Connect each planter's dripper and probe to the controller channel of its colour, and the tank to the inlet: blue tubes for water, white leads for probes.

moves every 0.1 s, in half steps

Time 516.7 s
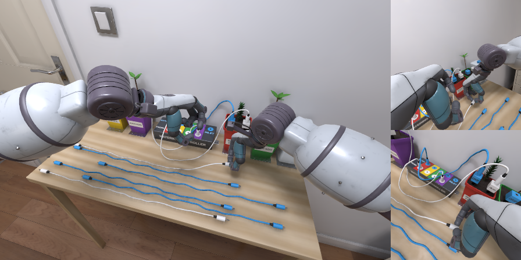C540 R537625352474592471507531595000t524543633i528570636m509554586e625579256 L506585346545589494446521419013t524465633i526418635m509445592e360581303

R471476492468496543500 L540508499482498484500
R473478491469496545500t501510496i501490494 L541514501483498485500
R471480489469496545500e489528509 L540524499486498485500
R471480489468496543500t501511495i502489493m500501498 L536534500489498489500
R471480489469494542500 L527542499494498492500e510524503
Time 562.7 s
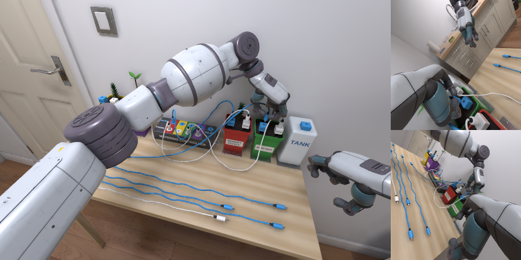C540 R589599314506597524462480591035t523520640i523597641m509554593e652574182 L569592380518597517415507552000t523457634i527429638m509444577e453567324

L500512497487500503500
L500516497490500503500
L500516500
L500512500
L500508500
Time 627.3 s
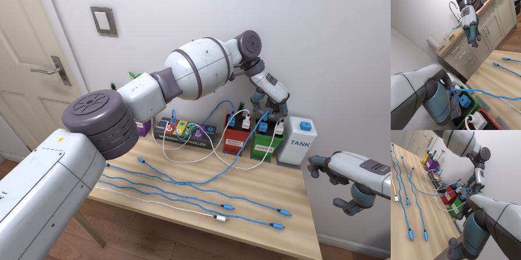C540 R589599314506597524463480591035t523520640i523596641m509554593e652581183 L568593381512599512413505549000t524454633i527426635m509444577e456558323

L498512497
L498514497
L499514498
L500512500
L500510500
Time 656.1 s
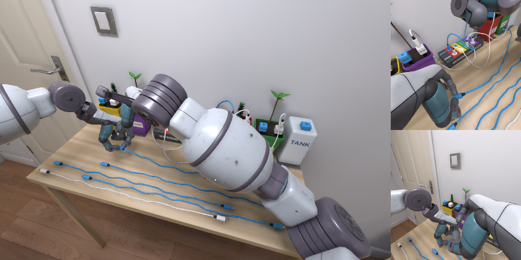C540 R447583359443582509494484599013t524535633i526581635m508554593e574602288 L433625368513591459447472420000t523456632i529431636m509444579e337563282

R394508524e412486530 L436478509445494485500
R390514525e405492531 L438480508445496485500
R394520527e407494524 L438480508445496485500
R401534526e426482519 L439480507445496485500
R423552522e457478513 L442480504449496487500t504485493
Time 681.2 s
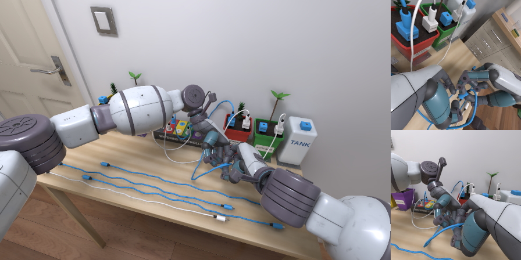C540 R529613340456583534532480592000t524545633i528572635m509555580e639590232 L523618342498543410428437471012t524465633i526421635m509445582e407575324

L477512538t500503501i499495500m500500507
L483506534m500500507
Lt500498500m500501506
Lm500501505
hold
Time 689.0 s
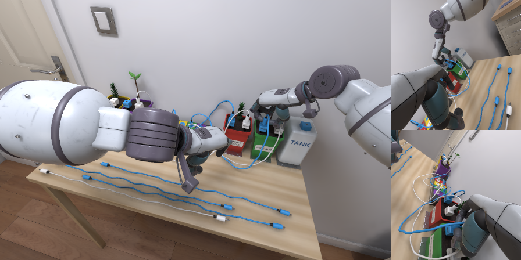C540 R569598381507598519427492567000t523543632i527573634m509554587e628566253 L514600333506597523423519439035t523480640i523404641m509446592e375547311

Rt502493501i499508501m500501508
Rt501493501i499507501m500500504
Rt500497500i499502500
Rt499500500i500499500
Rt500501500
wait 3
R500498500
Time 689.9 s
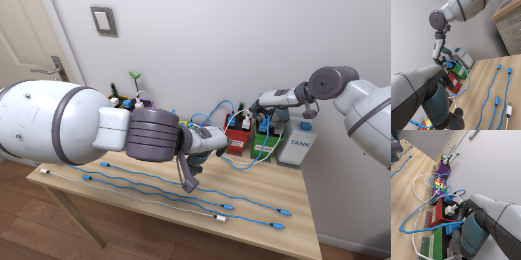C540 R569599381507598519427492567009t524537633i526579635m509554593e628567253 L514600333506597523423519439035t523480640i523404641m509446592e375547311

R500494500
R500488500
R499480498
R498476497
R498474497
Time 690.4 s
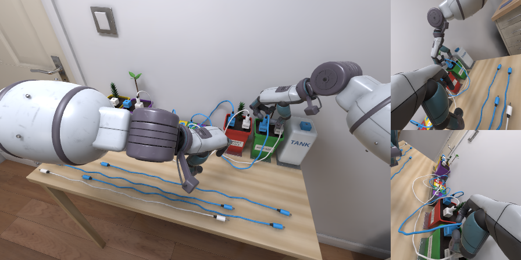C540 R569595381507598519427492567009t525537633i526579635m509554593e627565253 L514600333506597523423519439035t523480640i523404641m509446592e375547311

R499480498
R500488500
R500496500
R500498500
hold
hold
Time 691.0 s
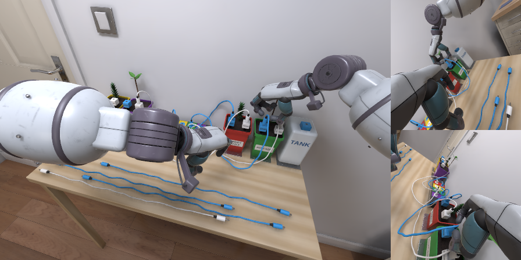C540 R569592381507598519427492567009t525537633i526579635m509554593e627564254 L514600333506597523423519439035t523480640i523404641m509446592e375547311

hold
R498498501t499502500i500497500
R497498502t500504500i501495500
hold
Rt500504500i500495500
Rt500503500i500495500
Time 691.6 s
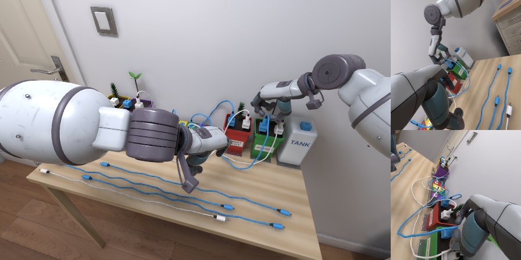C540 R568592381507598519427492567002t524541633i527573635m509554593e627564254 L514600333506597523423519439035t523480640i523404641m509446592e375547311

Ri500495500
Rt500503500i501495500
Rt500504500i501495500
Rt500505500i501495500
Ri500501500
Rt500503498i500497498
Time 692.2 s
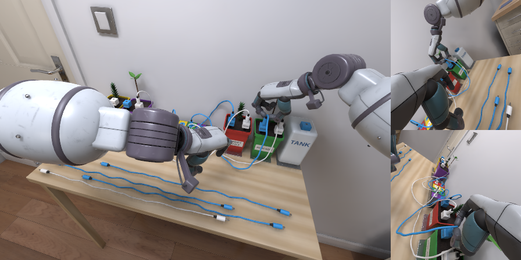C540 R568592381507598519427492567000t524545634i528568636m509554593e627564254 L514600333506597523423519439035t523480640i523404641m509446592e375547311

Rt501506496i501493496m500500497
Rt501508495i502490495m500499496
R500500500t501509496
Ri502491496m500500496
Rm500500496
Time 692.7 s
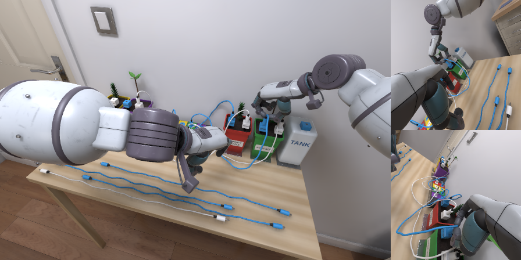C540 R568592381507598519427492567000t525545633i529567636m509553588e627564254 L514600333506597523423519439035t523480640i523404641m509446592e375547311

Rm500500496
R499504498m500500496
R499506498m500500496
R499510498i500491495m500500496
R500514500
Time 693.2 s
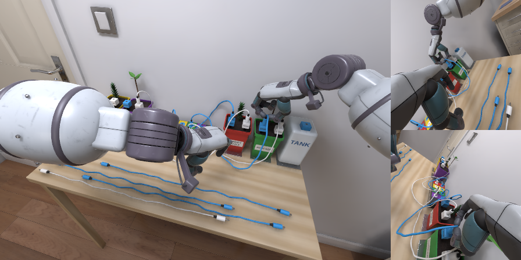C540 R568592381507598519427492567000t524545633i529567636m509554582e627564254 L514600333506597523423519439035t523480640i523404641m509446592e375547311

R501516502m500501498
R502518503
hold
Rm500501499
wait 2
R505516504
R506516505
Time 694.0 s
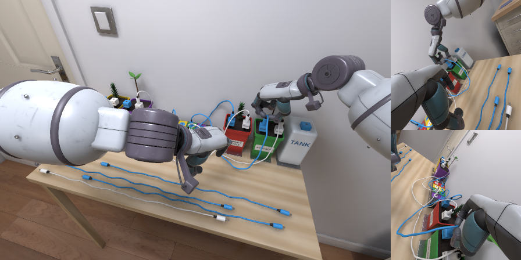C540 R568592381507598519427492567000t524545633i528567635m509555579e627565254 L514600333506597524423519439035t523480640i523404641m509446592e375547311

R508516507
hold
R506518505
R506520505
hold
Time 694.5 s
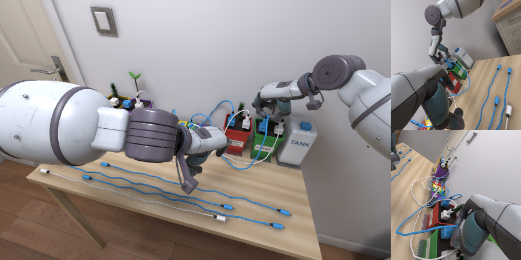C540 R568592381507598519427492567000t524545633i528567635m509555579e627565254 L514600333506597524423520439035t523480640i523404641m509446592e375547310

hold
R506520505495500504500t502513494i503488494
R506522505492500506500t502514493i503486493e496504505
R506526505494500505500e498504501
R505528506497500502500
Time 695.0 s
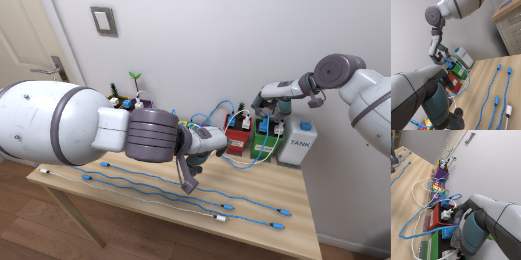C540 R568593381503599516427491568000t523545633i528567635m509555579e626565255 L514600333506597524423519439035t523480640i523404641m509446592e375547311

R506532505
R508536507
L504504505
R508536507
hold
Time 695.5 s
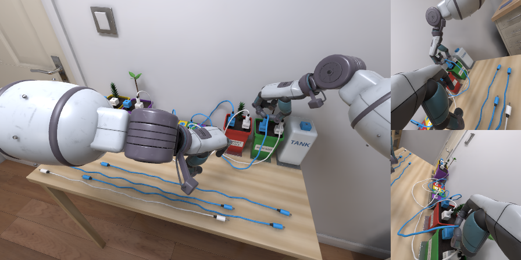C540 R568593381503599516427491568000t523545632i528567634m509555579e626565255 L514599333506597524423520439035t523480640i523404641m509446592e375547311

hold
R508538507
R509542508
R509546508
R509544508
R509542505
hold
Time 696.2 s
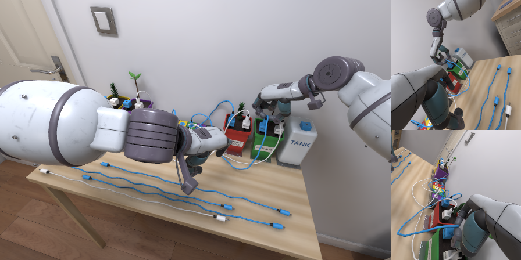C540 R568594382503599516427491568000t523545632i528567634m509555579e626566255 L514599332506597524423520439035t523480640i523404641m509446592e375547311

hold
R506530505
R505520504
R504512502
R503506500
R503502500
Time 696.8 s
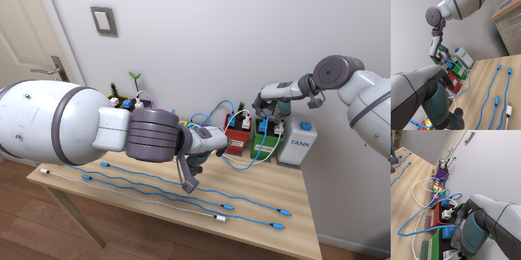C540 R568594382503599515427492568000t523545633i528566635m509555579e626566255 L515600333506597523423519439035t523480640i523404641m509446592e375547311

R503500500
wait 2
R503498500t503515493
hold
R501496502
hold
R500498500
hold
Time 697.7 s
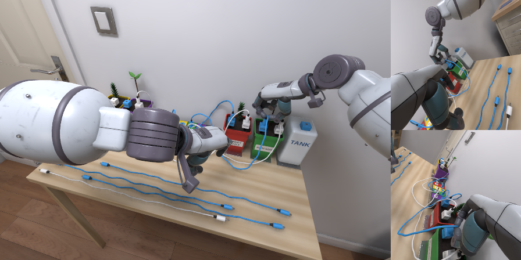C540 R568593382503599516427492568000t523545634i528566636m509555579e626565255 L515600333506597523423519439035t523480640i523404641m509446592e375547311

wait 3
R500496500
hold
hold
Rt503513493i503488492m500500501
Rt502505496i501498496m500499506
Rt501495499i499509499m500500507
Rt501492500i498513500m500498508
Rt501491500i498514500m500497506
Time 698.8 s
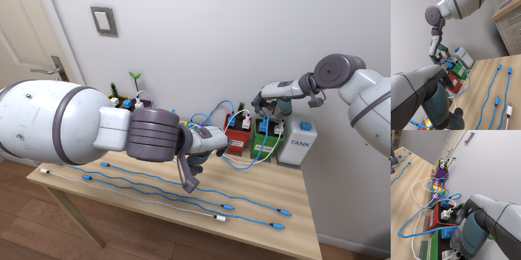C540 R568593382503599516427491568004t524540633i526576635m509554587e626565255 L515600333506597523423519439035t523480640i523404641m509446592e375547311

Rt500492500i499507500m500500507
Rt500494500i500502500
hold
hold
R500500500t499500501
R500498500
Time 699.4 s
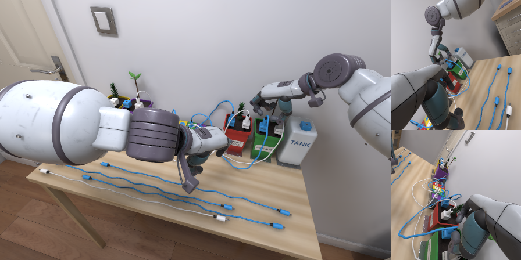C540 R568593382503599516427492568013t524534633i526580635m509555593e626565255 L515600333506597523423519439035t523480640i523404641m509446592e375547311

Rt499501500
R502498499t500502500
hold
hold
Rt499501500
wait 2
Rt499501500
R500502500
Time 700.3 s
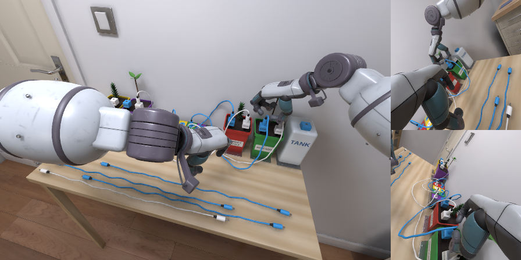C540 R568592382503599516427492568010t524537633i526580635m509555593e626565255 L515600333506597523423519439035t523480640i523404641m509446592e375547311

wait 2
R501500502t500500499
hold
Rt500499499
R500496500t500499500 Lt501498497i501502497
R499472496e500480500 L502496499t501495493i501505494
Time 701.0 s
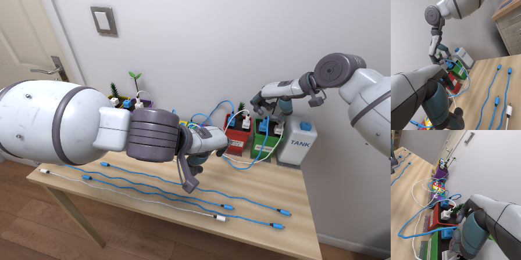C540 R568592382503599516427492568010t524537633i526580635m509555593e626565255 L515600333506597523423519439033t523479639i523405640m509446592e375547311

R496442485t500499501e502468496 L503492500t501492493i502508494
R489424453e516460475 L504486499t501490496i502510497
R480426419500502500500 L505480496503498500500t500491499i501510499
R486452394498514501500 L506480495i500505500
R497488388495528504500 L506482495t500496500i500503500
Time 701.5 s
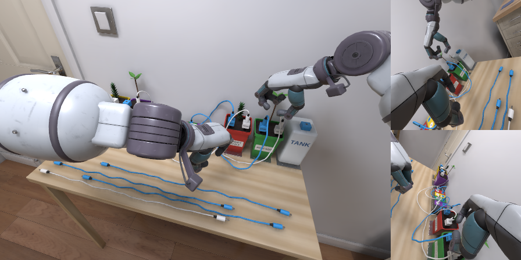C540 R566577365504599516431492572011t524536633i526580635m509555593e632557246 L516596333506597525423520439015t524467634i526417635m509446592e376544311

R509528401494540505500e552496411 L507482499502498499500t501500500
R519556417495548506500 L507482499t501500500
R523568426495552506500 L506482501t500502499i500502499
R526570426493554508500 L507480499501498502500t500497498i501505498m500500498
R525568428492554506500 L506480498t499500500i500501500m500500501
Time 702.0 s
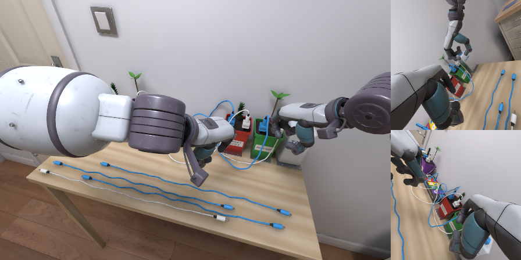C540 R571591344504599509469492595011t524536633i526580635m509555593e643559225 L517591332505597526424521438012t524466632i526421634m509446592e378542311

R525570428494552505500 L506480498503498500500t500497499i500502499m500500499
R525570428494552505500e518514448 L504482499t500500501i500497501m500500501
R525570428494552505500e518514448 L506482498i500498501
R525574428494554505500e514516456 L506482498
R524580430494552505500e510522464 L507482499503498500500e510484500
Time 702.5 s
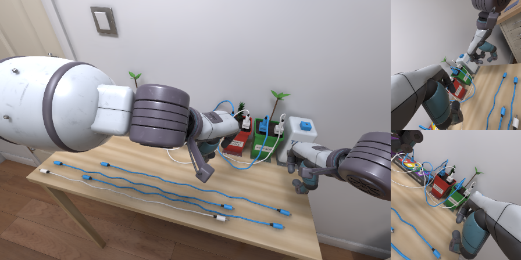C540 R577610325502600503515496599011t524536633i526580635m509555593e648564211 L519586332506596527425522438012t524465633i526419635m509446592e380540311

R522594440494546505500e508528471 L506482501e509482498
R519604452494536502500e507532479 L506480498
R509596473496520501500e502530493 L504486499
R503574490 L504492499
R500538500 L503494500
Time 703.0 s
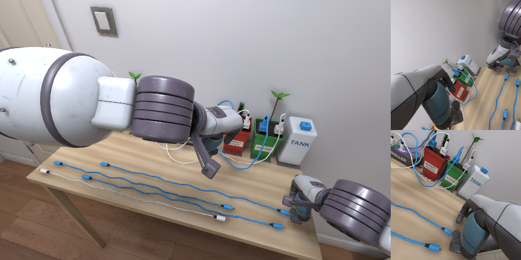C540 R580631317500600500536500593011t524536633i526580635m509555593e650571207 L520583332505596528425522437012t524465633i526419635m509446592e381537311

R500514500 L500496500
hold
hold
hold
R501516502500502500500
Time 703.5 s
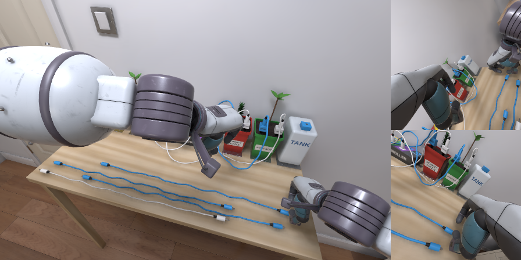C540 R580632317500600500536500593011t524536633i526580635m509555593e650572207 L520583332505596528425522437012t524465633i526419635m509446592e381537311

R500532500
R500542500500502500500
R500538500
R498530501
R497518500
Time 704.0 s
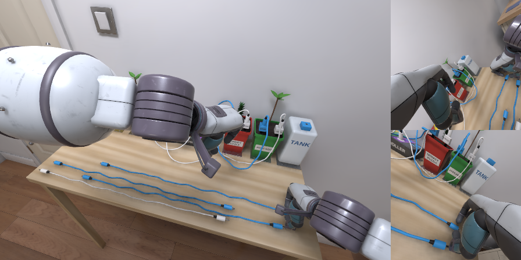C540 R580641317500600500537500593011t524536633i526580635m509555593e649575207 L520583332505596528425522437012t524465633i526419635m509446592e381537311

R500508500
hold
hold
hold
Rt500503500i500497500 L508500497498498497500
Rt500505500i500495500 L517502492492500493500
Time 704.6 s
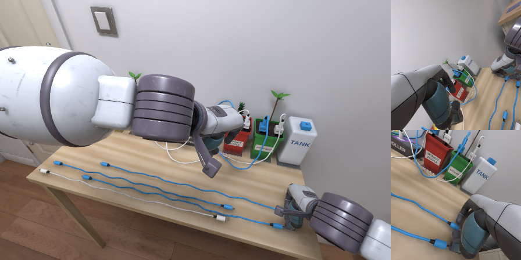C540 R580641317500600500537500593009t524538633i526579635m509555593e649576207 L521582331506596527426522437012t524465633i526419635m509446592e382537311

L526502488487500490500
Rt500503500i500495500 L529504485485502487500
Rt500502500i500495500 L531504484482500486500e509512508
Rt500502500i501495500 L532504485481500485500e506514508
Rt500499500i501495500 L532502485482500484500e509518508
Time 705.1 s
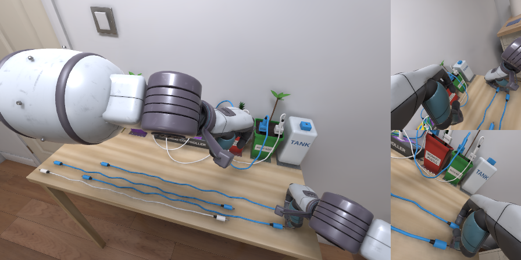C540 R580641317500600500537500593001t524542634i527572636m509555593e649575207 L529583327517598512428521434012t524465633i526419635m509446592e384540313

Rt501504497i501495497m500500499 L532506485483502485500e510524510
Rt502511494i502490494m500499496 L532504485483502485500e510524510
R500496500t503517491i503487491 L533506484482502484500e507526509
R497470500500500503500t502516492m500500496 L533504484482502484500
R497440500498500507500t502516493i502485492m500500496e502474493 L531504484483502485500
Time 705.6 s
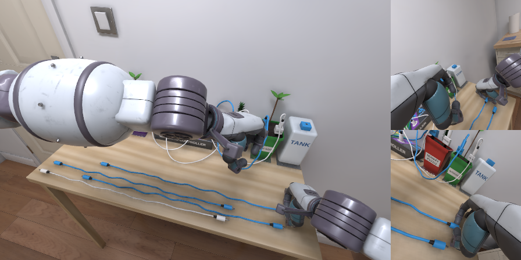C540 R580638317499600500537500593000t524544632i530570635m509554588e649575207 L538584322530595497430520432012t524465633i526419635m509446592e387546316

R490430500489498521500m500500496 L531504484482500486500
R483438498478496537500m500500496 L532504483483500485500
R479454499474494548500m500500496 L533508484482500484500
R477464500474492551500 L533508487482502484500
R477472500474492551500i500485491m500500496 L532508485481502485500
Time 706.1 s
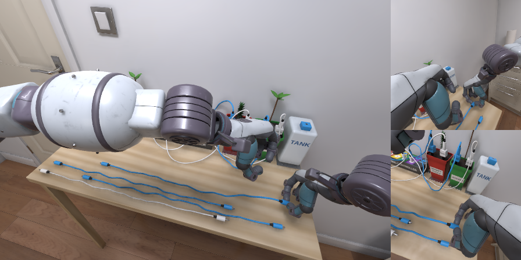C540 R573625315467592481527528592000t524544632i531570635m509554582e650570205 L547585318542589483432518429012t524465633i526419635m509446592e390553318

R476474498474494551500 L533510484482500486500e517528509
R476478498474494551500 L535518483485500487500e516534511
R475478497475494552500t504515493m500501498e497510512 L533530484487502487500e517540509
R473480498474492551500 L528540491490500490500e512542509
R474480500474494551500 L522546496e513538507
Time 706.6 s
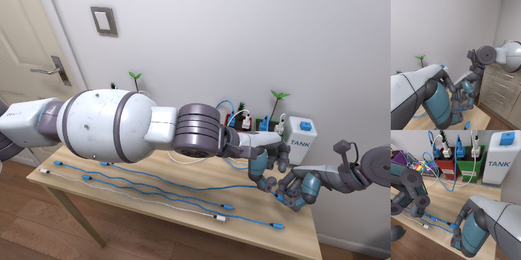C540 R565617314434564460503555583000t524544632i527570635m509555579e649572208 L555592314550582472433516427012t524465633i526419635m509446592e394562321

R476484498477494546500 L515546496498500497500e514530505
R480488498481496538500 L512544499e508528504
R488490497487496523500 L510554503
R494498499495498509500 L508568507
L506564508
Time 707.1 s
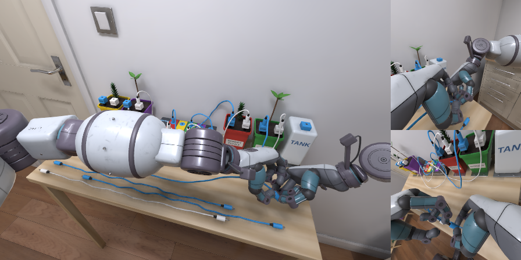C540 R561614313424543452487563576000t524544632i527570635m509555579e648577211 L558606314551581472433516427012t524465633i526419635m509446592e397571322

L505548506
L504528502e503512500
Le503500500
Lm499499502
hold
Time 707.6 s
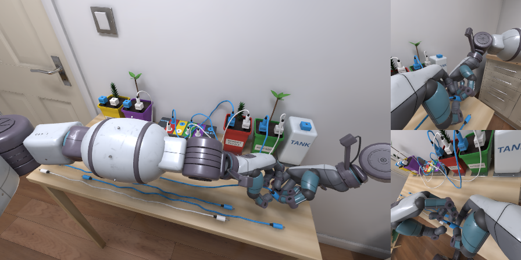C540 R562614313424543452488563576000t524544632i527570635m509555579e648577211 L558610315551581472433516427013t524465633i526419635m508446592e397575322

hold
Lm500499502
hold
hold
L496496501
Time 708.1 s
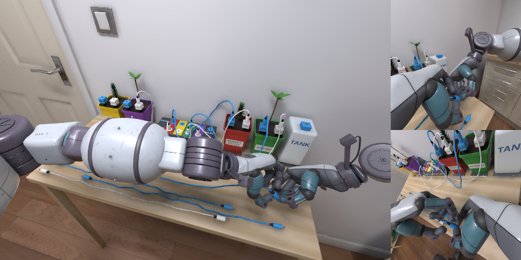C540 R561614313424543452488563576000t524544632i527570635m509555579e648577211 L558610315551581472433516427013t524466633i526419635m508445593e397575322

L492490503m500500502
L495488506
L502490509
L511496507
L515502506m500500499
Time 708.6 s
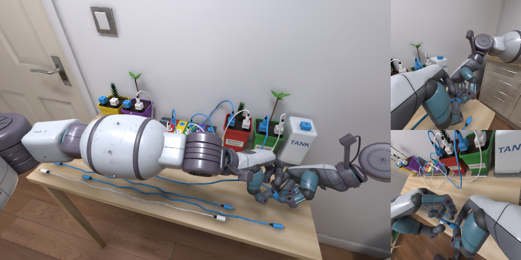C540 R561614313424543452488563576000t524544632i527570635m509555579e648577211 L559608316551581472433516427013t524466633i526419635m508445594e397573322

L514508502
L510512500
L506510495
L502508496
L500504497
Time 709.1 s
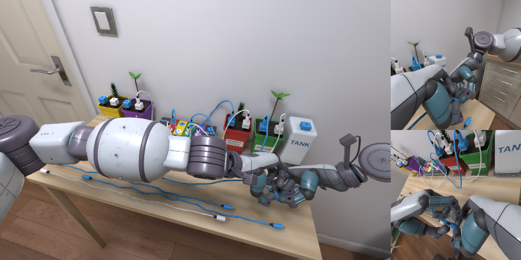C540 R561614313424543452488563576000t524544632i527570635m509555579e648577211 L561611316551581472433516427013t524466633i526419635m508445594e400575323

hold
hold
L499506496506494501500t500498500i500502500
L498510491512488499500t500495500i500505500
L499514488514484499500i500505500
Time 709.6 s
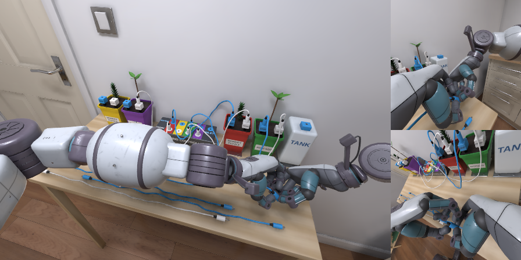C540 R561614313424543452488563576000t524544632i527570635m509555579e648577211 L560612315552582478437520425009t524463633i526421636m508445593e400578322

L500510490514486499500i501505500
L499508493510490500500t500501500i501505500
L502504496504496499500t500504500i501505500
Li500505500
Li500505500
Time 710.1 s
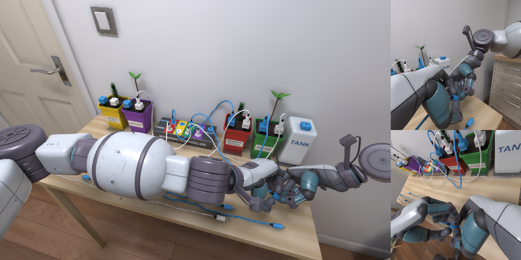C540 R561614313424543452487563576000t524544632i527570636m509555579e648577211 L560613315554583486442525423007t524464633i527428636m508445592e401582322

Lt500501500i500505500
Rt504515494i503484490m500501500 Lt500494498i501505497m500500499
Lt501485494i502512492m500500496
Lt502477490i504519487
R501498502 Lt503477490i505521487m500500496
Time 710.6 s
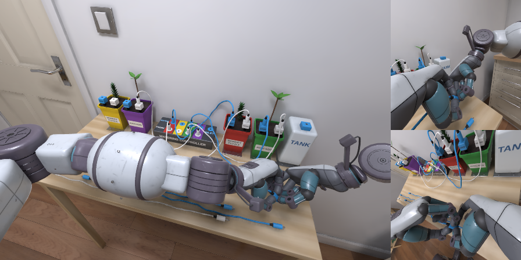C540 R561614313424543452488563576000t525544634i530570636m509556579e648577211 L560613315554583486442525423001t524460632i527431635m508445590e401582322

Lt503478490m500500496
hold
Rt503515492i500484489 L500504497t503477489i505522486m500500496
Rt503512494i500486491
R501498502t501504498i500495497
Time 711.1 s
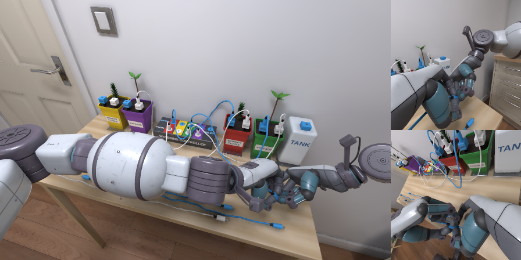C540 R561615313424543452488563576000t525544634i532569636m509556579e648577211 L560613315554583486442525423001t524459632i527432636m508444587e401582322

R503498500t500499500i500501500 Li505523485m500500496
R503498500
R503502500t500499500
R506506498t500498500i500501500 Lt503476488i505523484m500500496
R510510497t500497500i500503500
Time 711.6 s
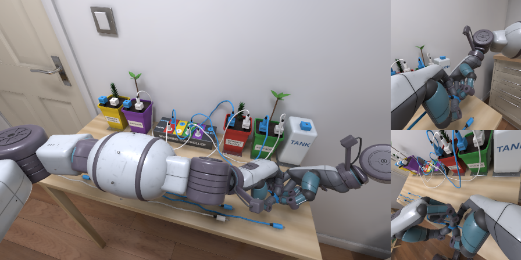C540 R562615313424543452488563576002t525542634i530572636m509556579e648577211 L560614314554583486442525423002t524459633i527432636m508443584e401582322

R522514496t500494500i499508500m500499504
R535516496t500492500i498510499m500498508
R543514500t499494500m500498509
R544510504t499497500i497504500m500499509
R528506503i497501500m500500506
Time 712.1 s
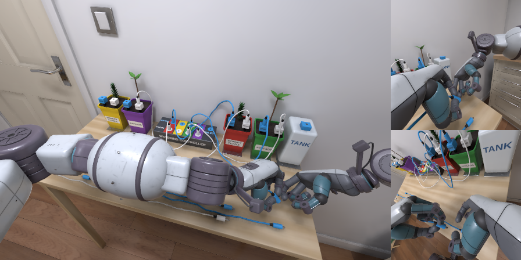C540 R571618313424543452488563576013t524534633i528582635m509554589e649578208 L560614314554583486442525423002t524459633i527432636m508443583e401582322

R511502501m500501504
Rm500501502
hold
Rm500500501
R502496499505498496500t500497500i499503500 L509492511502504503500e508476504
